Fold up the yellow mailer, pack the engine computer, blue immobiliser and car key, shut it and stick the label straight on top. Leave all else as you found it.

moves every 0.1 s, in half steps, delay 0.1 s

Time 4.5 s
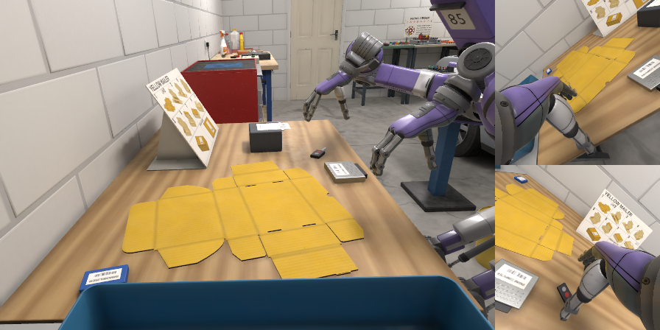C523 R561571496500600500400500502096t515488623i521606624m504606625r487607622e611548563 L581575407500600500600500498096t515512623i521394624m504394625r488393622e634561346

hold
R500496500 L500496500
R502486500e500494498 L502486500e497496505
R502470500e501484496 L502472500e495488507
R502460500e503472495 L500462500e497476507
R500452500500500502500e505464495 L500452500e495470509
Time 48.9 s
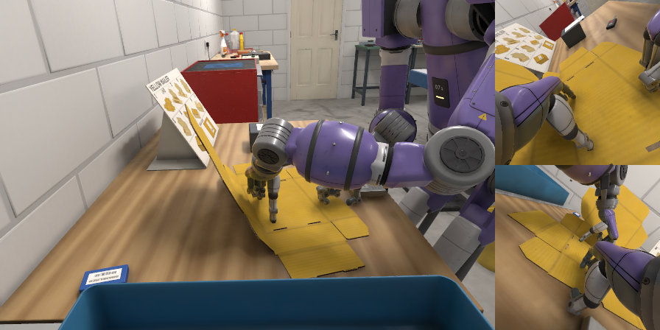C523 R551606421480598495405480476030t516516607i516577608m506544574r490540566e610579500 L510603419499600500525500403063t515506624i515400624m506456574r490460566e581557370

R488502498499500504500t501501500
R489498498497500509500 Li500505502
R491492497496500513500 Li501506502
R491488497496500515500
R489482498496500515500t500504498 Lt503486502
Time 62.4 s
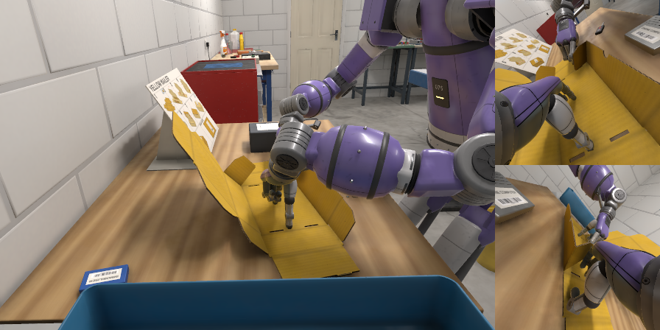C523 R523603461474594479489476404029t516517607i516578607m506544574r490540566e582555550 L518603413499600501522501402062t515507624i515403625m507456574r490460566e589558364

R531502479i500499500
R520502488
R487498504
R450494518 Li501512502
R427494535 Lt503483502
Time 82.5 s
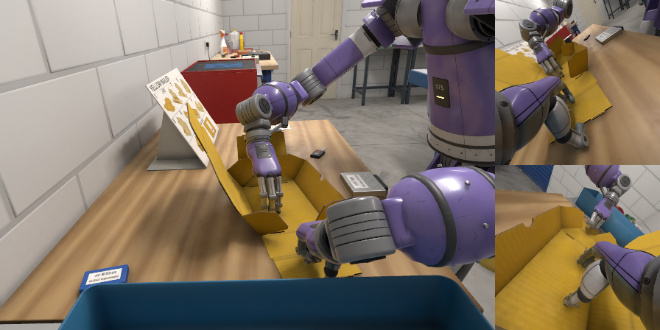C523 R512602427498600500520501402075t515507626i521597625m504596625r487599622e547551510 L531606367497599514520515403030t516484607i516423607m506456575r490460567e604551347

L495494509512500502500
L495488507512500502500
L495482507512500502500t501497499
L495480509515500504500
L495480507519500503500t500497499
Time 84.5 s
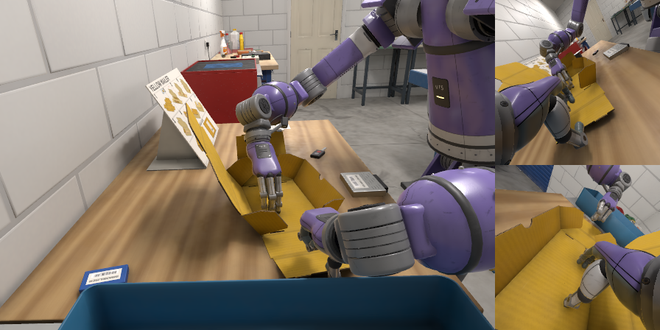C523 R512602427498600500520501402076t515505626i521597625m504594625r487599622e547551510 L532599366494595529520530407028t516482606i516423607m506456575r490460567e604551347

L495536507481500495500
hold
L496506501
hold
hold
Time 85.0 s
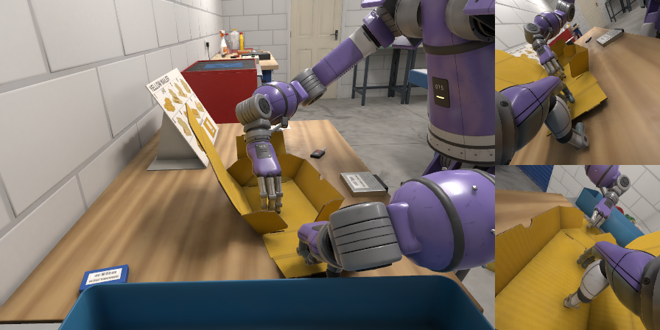C523 R512602427498600500520501402076t515505626i521597625m504594625r487599622e547551510 L532606365496598518520518404029t516484607i516423607m506456575r490460567e604552347

hold
hold
L498502502
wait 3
L497502509
L497502519502498500500
L494502523506498501500
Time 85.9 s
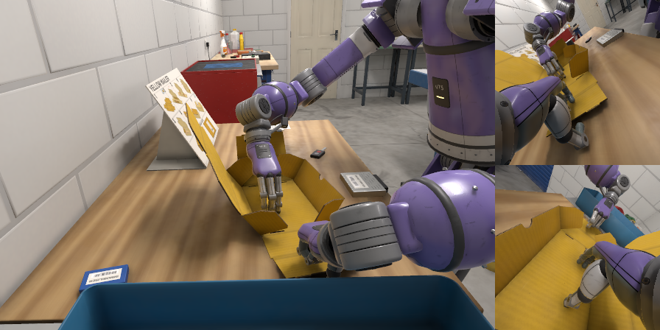C523 R512602427498600500520501402076t515505626i521597625m504594625r487599622e547551510 L532606366496598518520518404029t516484607i516423607m506456575r490460567e605552347

L492496524508500501500
L493482519511500502500
L492468515515500504500
L494458513515500504500
L493450517514500502500
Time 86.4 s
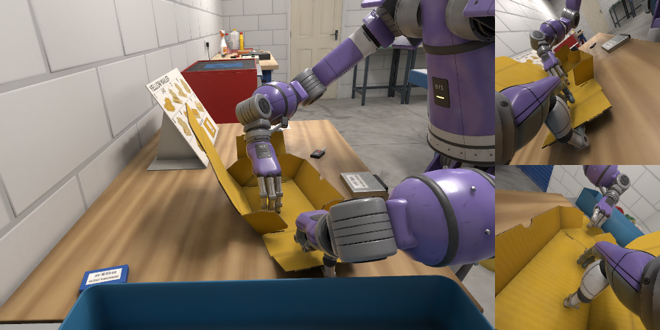C523 R512602427498600500520501402076t515505626i521597625m504594625r487599622e547551510 L531603371494597524521525405030t516484607i516423607m506456575r490460567e605553348

L492442524516500501500e503492491
L491440530519500503500
L490440536517500503500t500499499
L487440543517500503500
L485444553519500503500
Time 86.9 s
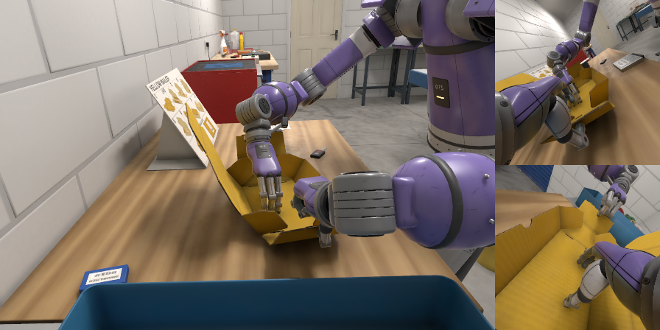C523 R512602427498600500520501402076t515505626i521597625m504594625r487599622e547551510 L529587379491592539520540411030t516484607i516423607m506456575r490460567e606552347

L482448564519500503500
L481460570517500503500
L480470576517500503500
L481482578517500503500
L480492576515500504500
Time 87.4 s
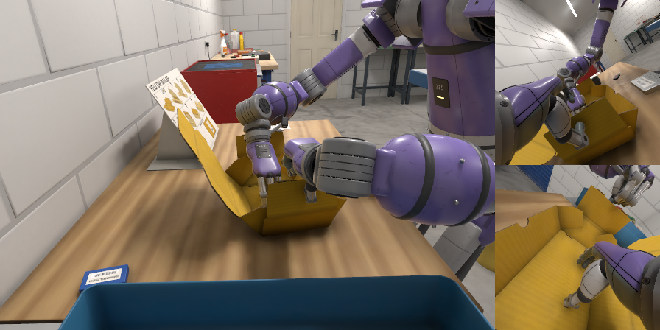C523 R512602427498600500520501402076t515505626i521597625m504594625r487599622e547551510 L526574396489584553518554418029t516483607i516423607m506456575r490460567e603556352

L480500576515500504500t499500500
L482506564512500502500
L492502515502500500500
L504494463489500498500
L512488427479500495500t500501500e512464449
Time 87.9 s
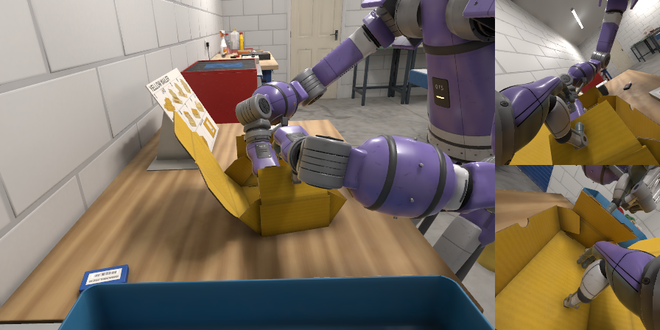C523 R512602427498600500520501402076t515505626i521597625m504594625r487599622e547551510 L522573412487578561517562424029t515483607i516423607m506456575r490460567e600561359

L514490425477500494500
L514488427475500494500t501501500
L510484438475500494500
L503476467470500493500
L495472497470500493500
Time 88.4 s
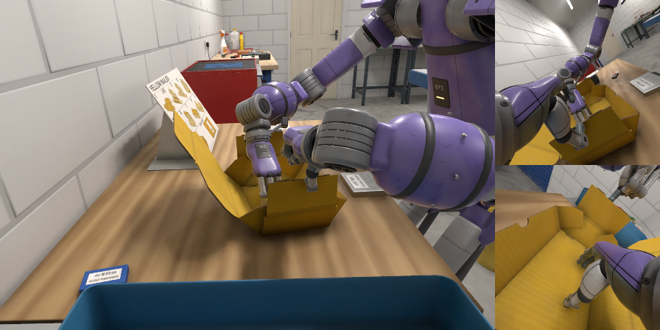C523 R512602427498600500520501402076t515505626i521597625m504594625r487599622e547551510 L526570394490588546519547414030t516484607i516423607m506456575r490460567e603551347

L493480509481500495500
hold
hold
hold
Lt500500501i500499503
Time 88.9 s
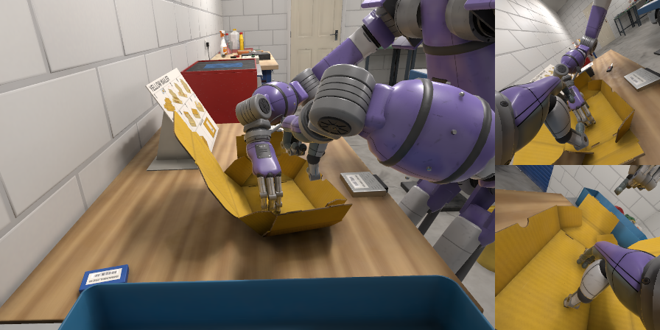C523 R512602427498600500520501402076t515505626i521597625m504594625r487599622e547551510 L527565392493595530521531407030t516484607i516423607m506456575r490460567e600547345

Lt501504508i500493511m499500511r500501504
Lt502513515i502483517m498490532r499499525
Lt498522514i503479513m498461546r498472550
Lt499522507i505485505m499441535r498444548
Lm500458516r499443525
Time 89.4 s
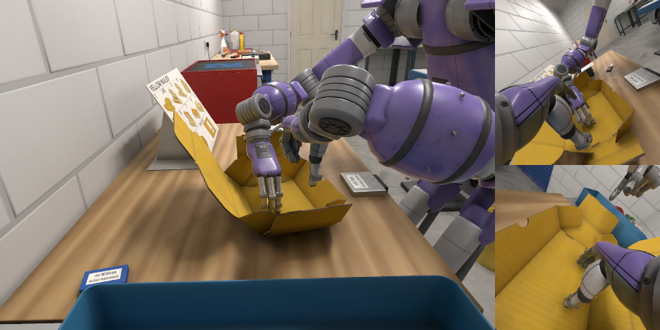C523 R512602427498600500520501402076t515505626i521597625m504594625r487599622e547551510 L527565392493595531520531407071t516502623i518400625m504432619r489446610e600547345

Lt499506499i502496499m500477501r500467505
Lm500490499r500484498
Lr500491498
Lt500501500i500499500
hold
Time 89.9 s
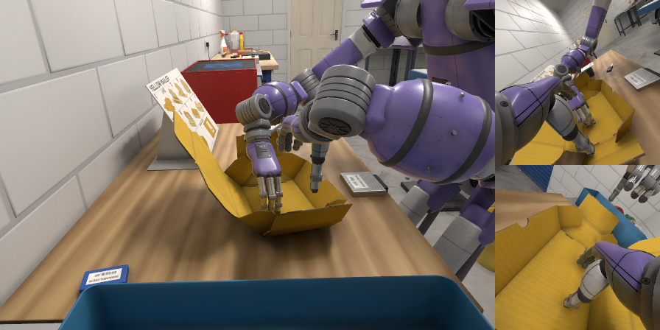C523 R512602427498600500520501402076t515505626i521597625m504594625r487599622e547551510 L527565392493595531520531407096t515512623i521395624m504394625r488395622e600547345

hold
hold
hold
Le502484488
Le504468475
L496500501e505460471
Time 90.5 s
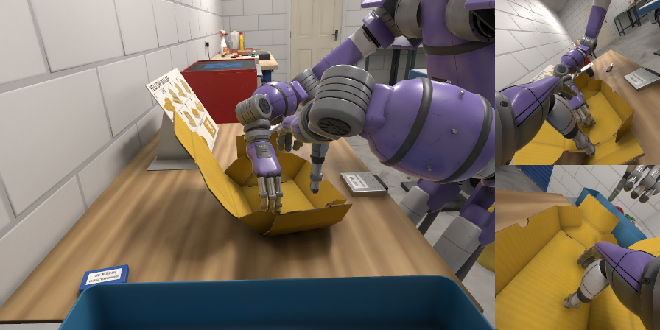C523 R512602427498600500520501402076t515505626i521597625m504594625r487599622e547551510 L527565392493595530520531407096t515512623i521394624m504394625r488393621e600546344

Le504460473
L500506478496492501500t500495501i500502500m500501500r500504500
L510516438490478500500t500488503i500504501m500503501
L515522410488468498500t500497501m500504500
L517524398486464498500m500503500
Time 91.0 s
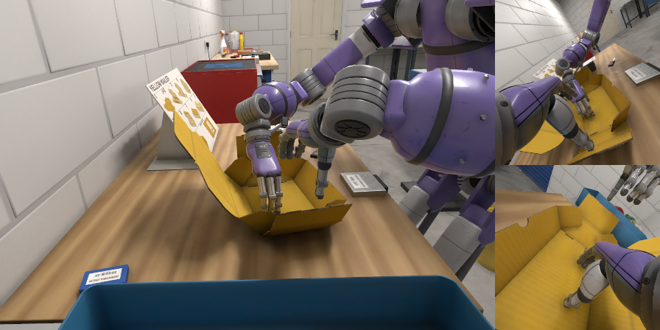C523 R512602427498600500520501402076t515505626i521597625m504594625r487599622e547551510 L528567384491596525530527408093t515505625i521397625m504396625r488397621e605537337

L516524402484464499500
L514524404484464499500
L511522421486464498500
L507518446489462498500
L503516471491462495500
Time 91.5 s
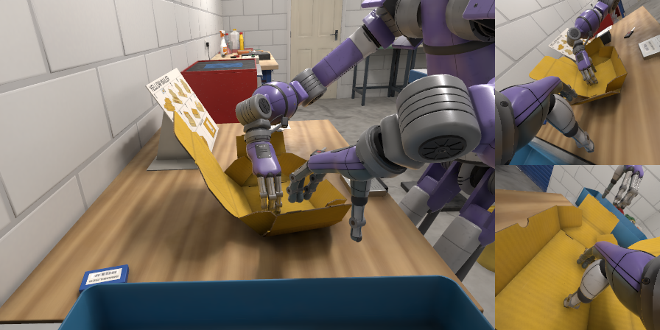C523 R512602427498600500520501402076t515505626i521597625m504594625r487599622e547551510 L532572361486599510556516419095t515508624i521398625m504398625r488397621e622527330

L499516492493462495500
L496516503493462495500
L497516507495460495500
L499516506495460497500
L499514508496462499500
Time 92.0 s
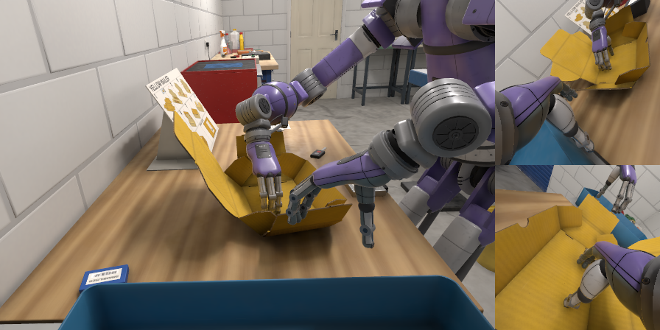C523 R512602427498600500520501402076t515505626i521597625m504594625r487599622e547551510 L533577357489599498583508445095t515508624i521398625m504398625r488397621e628520328

L502514510496462499500
L502514512498462500500
L504514513499462504500
L507514515499462508500
L509514517502462510500e513518506
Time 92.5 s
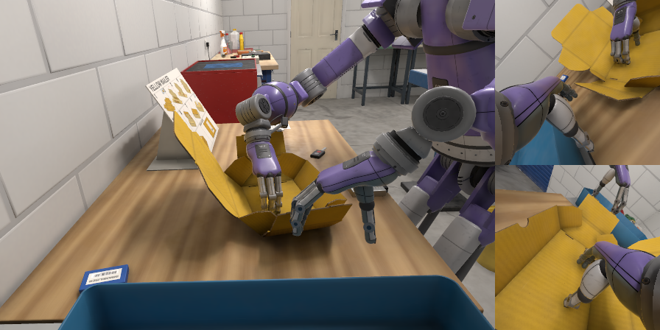C523 R512602427498600500520501402076t515505626i521597625m504594625r487599622e547551510 L535580360489599492597509477095t515508624i521398625m504398625r488397621e630521328

L509512519502464512500
L512514520502464514500
L514514522501464516500
L516514524501466518500
L516512524501468518500
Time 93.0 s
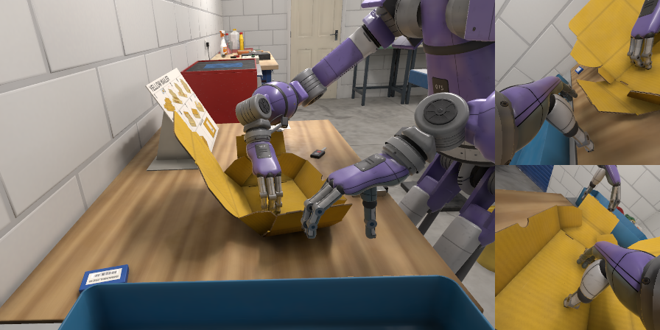C523 R512602427498600500520501402076t515505626i521597625m504594625r487599622e547551510 L538583365481598489598520506095t515508624i521398625m504398625r488397621e634530332

L522514525502474522500
L531514527501482528500
L539514530499492533500
L546514531500500536500e587516546
L542514536500504535500e586514553
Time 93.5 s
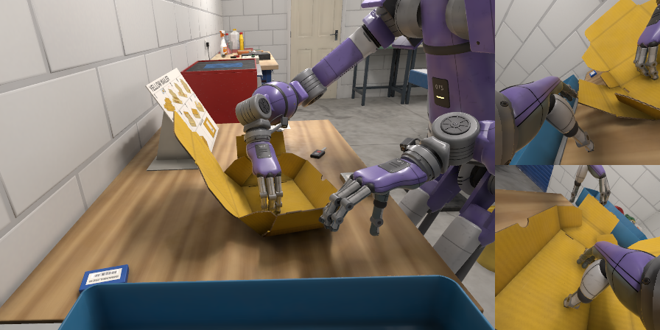C523 R512602427498600500520501402076t515505626i521597625m504594625r487599622e547551510 L546586372458590486586544526095t515508624i521398625m504398625r488397621e647544342

L531510541501506528500e568520558
L515504552502508522500e545526553
L498498561502510514500e514530538
L487492565503510508500
L483492566503508504500
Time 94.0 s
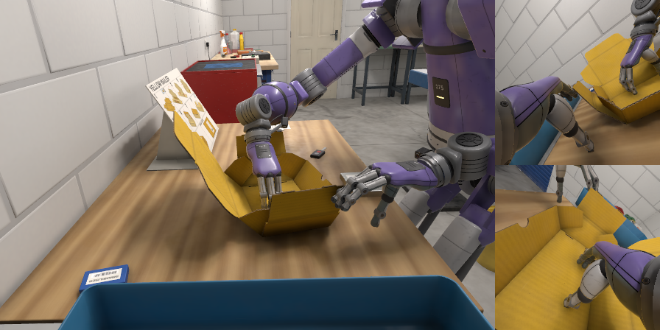C523 R512602427498600500520501402076t515505626i521597625m504594625r487599622e547551510 L551586385440579490576561522095t515508624i521398625m504398625r488397621e662549355

L481498566498502502500
L481506568494492499500
L478512564489486496500
L474512553487484494500e465560581
L465510534490488491500i501501501e457546556
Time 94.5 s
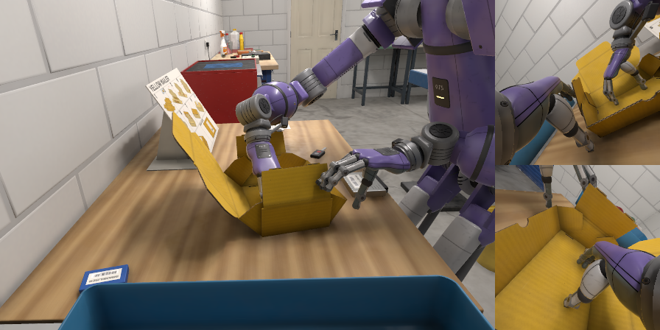C523 R512602427498600500520501402076t515505626i521597625m504594625r487599622e547551510 L547586402440578484575562523095t515508624i520398625m504398625r488397621e658564372

L455506512498496490500
L449502496502500488500
L448500490502502488500
L453502496504500487500i502501500
L456502501506500485500
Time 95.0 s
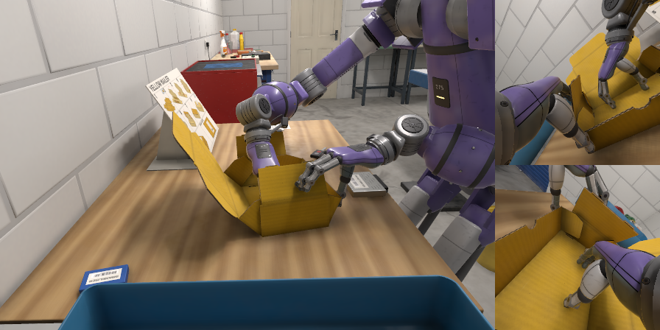C523 R512602427498600500520501402076t515505626i521597625m504594625r487599622e547551510 L537587404448583480579555525096t515510624i520398626m504398625r488397621e646572379

L462502512507500481500t501497501
L467502522507502479500i502502501m500502500r500502500
R503518516 L478500524507502481500t503483504i501510502m500506500r500507500
R503486516 L487502516t503469505i501518503m500509501
R502470510m501503501 Lt503465505i501519503m500509501
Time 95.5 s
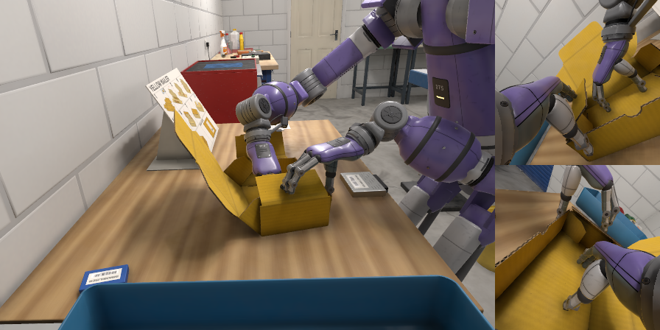C523 R512602428499600500520501402083t515499625i521597625m503596625r487599622e547551511 L531587407461591485587541527094t512510624i519400626m504402625r488402621e633576383

R500472500t500497499i500501500 Lt502477503i501514502m500506500
R502490498 Lt501495501i501509500m500502500r499505500
Lt500505499i501505499m500499499
Lt500508499i501503500m500497500
Rt500502500i500498500 Lt499509498i501502500r500502500
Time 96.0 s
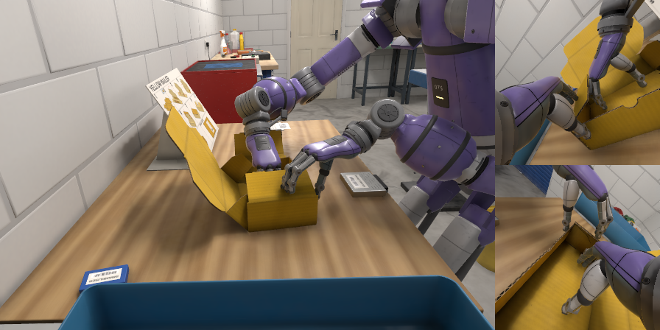C523 R512598429500600500520500402088t515495624i521598625m504598625r487599622e546550512 L530587408461591485587541527069t516491627i520407626m504409625r487408621e631577384

R500494502t500508500i500493500m500494500r500495500 Lt500514497i501492499m500492500r500490500
R500482502t500513500i500488500m500488500r500489500 Lt500512497i501491499m500491499
R498478502500502500500t500506500i500494500m500488500r500489500 Li501491499m500493500r500491500
R498486502t500506500i500494500m500495500r500496500
Rt500504500i500497500r500496500 Li501501500
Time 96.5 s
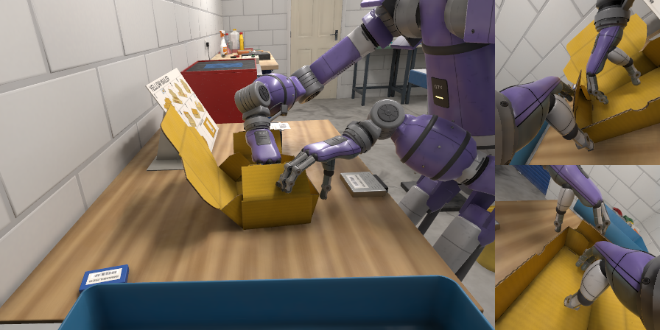C523 R512594429500600500519500402067t515506624i521588625m504586625r487588622e546549513 L530587408462591485587541527096t515507624i520393624m504398625r487398622e632577384

Rt501517499i500490500m500497499 L500504498500500498500i501503501
Rt500503500i500498500m500499500 Li501504502
Rt500497500i500501500m500499500 L500502500i501505502
Rr500499500 Li501506502
Li501506502
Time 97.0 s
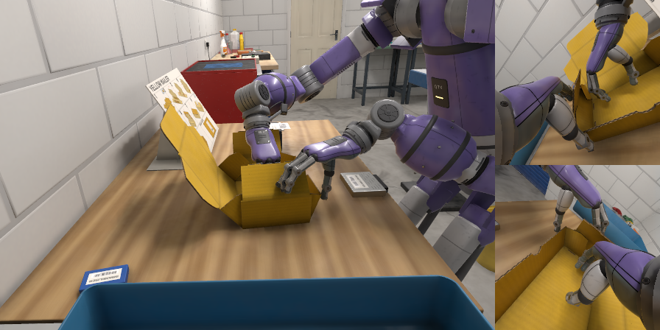C523 R512594429500600500519500402056t515513624i521583625m504585625r487586622e545549513 L530587408462591485587541527096t515508624i521394624m504398626r487398622e632576384

R500500500 L500500500500500500500i501506502
hold
Li501503501
hold
hold
R487466520498514500500
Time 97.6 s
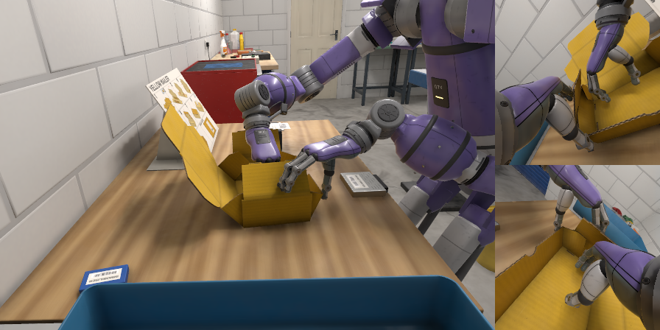C523 R512594429500600500519500402060t515510624i521584625m504585625r487585622e545549513 L530586407462591485587541527095t515508624i521399626m504398626r487398622e632577384

R476430538496530499500
R470410550494538499500
R470408550494538499500
R466408540496538501500 Li500502500
R460412525496538501500
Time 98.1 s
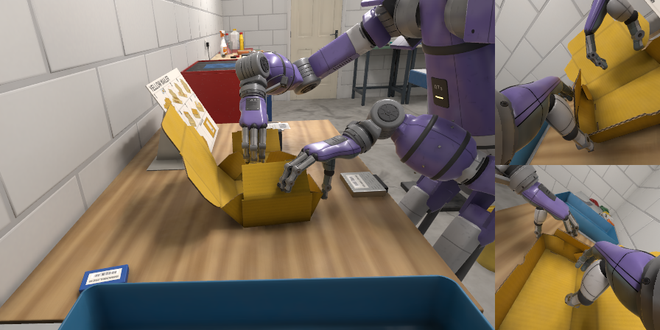C523 R506575439499600496492496400060t515510624i521584625m504585625r487585622e546544524 L530587408462591485587541527095t515508624i521399626m504398626r487398622e632577384

R450416502494536501500 Li500501500
R442418481494534501500 Li501499499
R437422464494532501500 Li501498498
R434424456494532503500 Li501496498
R434424454494532503500 Li501494497
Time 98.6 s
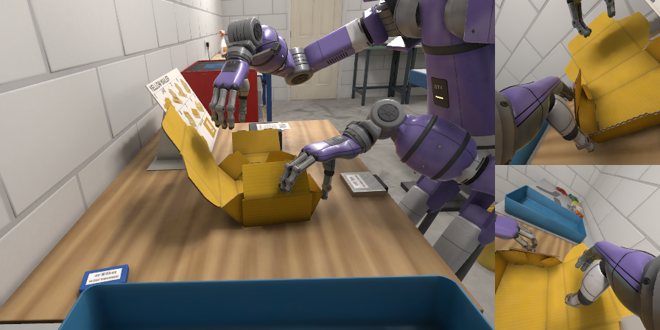C523 R493555438497600492464492407060t515510624i521584625m504585625r487585622e539536521 L530587408462591485587541527093t515508624i521402627m504398626r487398622e632577384

R432426455495530505500 Li501493497
R426442458494526503500 Li501492496
R421464465496520503500 Li501492496
R411494474498512502500 Li501492496
R404520482 Li501492496
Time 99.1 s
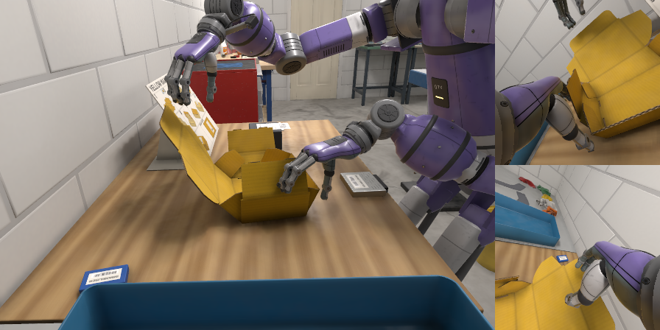C523 R472538426493599489441487420060t515510624i521584625m504585625r487585622e531525505 L530587408462591485587541527096t515508624i521396625m504398626r487398622e632577384

R425542490500502502500 Li500500499
R459552495 Li499503501
R492558499 Li499503501
R518554501
R543532503e513538540
